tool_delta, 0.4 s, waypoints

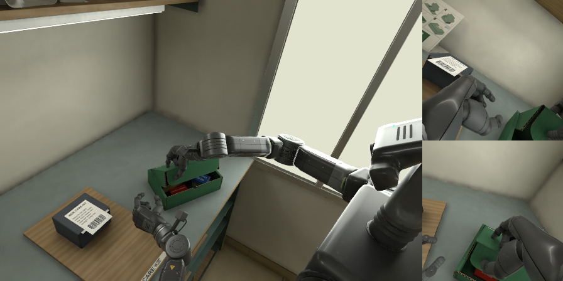R -48 628 665, -27 96 -9, -58 -9 81, 30, tips 15 16 124, 15 78 126, 6 43 74, -10 40 66, -22 39 59. L -112 671 573, -9 22 97, 98 19 4, 17, tips 15 -24 124, 15 -70 125, 6 -43 74, -10 -40 66, -22 -39 60. Base. Camera 1621, 8 58 81, 99 -14 0

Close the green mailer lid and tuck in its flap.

R493500510489499501485t499505500i500493499m500500500r500501501l500500500 L501489484501495503501t500500500i500500500m500500500r500500500l500500500 B500500500
